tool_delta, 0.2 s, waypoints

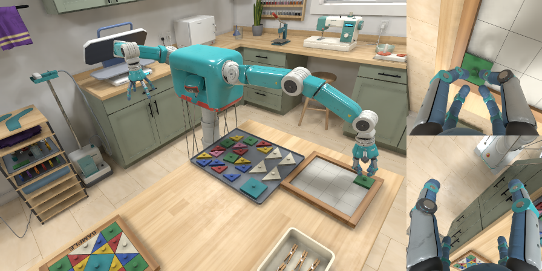R -364 469 1128, 0 100 0, 68 0 -73, 126, tips 0 -73 123, 72 0 123, 0 72 123, -72 0 123. L 573 699 693, 16 97 -19, -95 10 -28, 25, tips 0 19 123, 20 0 123, 0 -19 123, -19 0 123. Base. Camera 766, -5 56 83, 100 10 0

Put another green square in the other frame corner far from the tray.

R500499500500500500500 L428601458498496483501t500499499i500500500m500500500r501500500 B500500500
